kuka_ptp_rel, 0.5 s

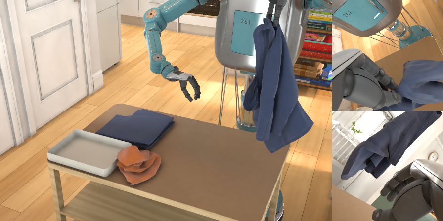R joints 42 52 -70 86 152 -34 -103, 448 -149 1042, 20 54 -82, 27 77 58, 27, tips 15 26 124, 21 67 125, 4 68 125. L joints 106 21 -69 63 107 -115 -107, 497 152 1408, 45 2 -89, 81 41 42, 0, tips 17 -36 126, 22 -52 126, 4 -49 126. Torso joints 504. Base. Camera 1934 425 1829, -80 -38 -47, -43 90 0

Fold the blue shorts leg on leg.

R: PTP_REL {A1 0.07, A2 0.06, A3 -0.04, A4 0.13, A5 -0.04, A6 0.07, A7 0.10}
R: GRIP(27.0)
L: PTP_REL {A1 3.11, A2 -0.30, A3 -5.85, A4 1.31, A5 2.15, A6 -0.51, A7 -8.07}
